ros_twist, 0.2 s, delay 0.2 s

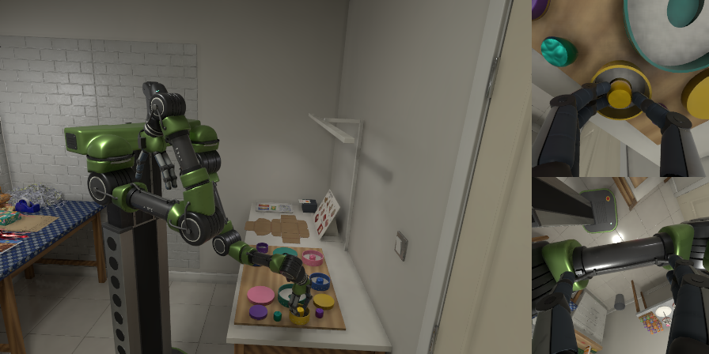R 271 -206 1459, 0 0 -100, 100 0 0, 126, tips 0 -75 146, 12 74 147, -12 74 147. L 603 235 852, 1 -2 -100, 33 94 -1, 28, tips 0 23 145, 12 -22 147, -12 -22 147. Base. Camera 1042 -834 1742, -49 83 -27, 85 52 4

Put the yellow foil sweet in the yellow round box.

right_twist: {linear: {x: 0.000, y: 0.000, z: 0.000}, angular: {x: 0.00, y: 0.00, z: 0.00}}
right_gripper: {position: 0.126}
right_thumb: {thumb_x: 0.000, thumb_y: 0.000, thumb_z: 0.000}
right_index: {index_x: 0.000, index_y: 0.000, index_z: 0.000}
right_middle: {middle_x: 0.000, middle_y: 0.000, middle_z: 0.000}
left_twist: {linear: {x: 0.000, y: 0.000, z: 0.000}, angular: {x: 0.00, y: 0.00, z: 0.00}}
left_gripper: {position: 0.026}
left_thumb: {thumb_x: 0.000, thumb_y: 0.022, thumb_z: 0.011}
left_index: {index_x: 0.000, index_y: -0.012, index_z: 0.006}
left_middle: {middle_x: 0.000, middle_y: -0.007, middle_z: 0.004}
cmd_vel: {linear: {x: 0.000, y: 0.000}, angular: {z: 0.00}}
